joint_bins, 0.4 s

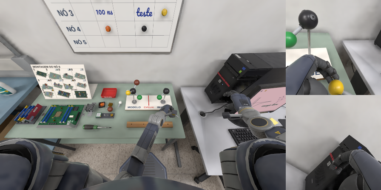R joints 107 92 -125 106 -46 -21 128, 433 -518 1023, 51 -23 -83, 83 -14 54, 53, tips 15 13 124, 24 81 125, 6 81 125, -10 41 66, -21 39 59. L joints 81 -32 -104 75 -11 -32 35, 426 -225 870, 2 -70 -71, -100 -4 2, 27, tips 15 -25 124, 24 -67 125, 6 -67 125, -10 -42 56, -22 -42 51. Torso joints 659. Base. Head 0 53. Camera 106 -3 1513, 61 0 -80, 0 -100 0

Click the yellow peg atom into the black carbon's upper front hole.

128 128 128 128 128 128 128 139 128 128 128 128 128 128 128 128 128 128 128 128 128 128 128 146 137 93 139 139 115 88 34 128 128 128 128 128 128 128 128 128 128 128 128 128 128 128 128 128 128 128 128 128
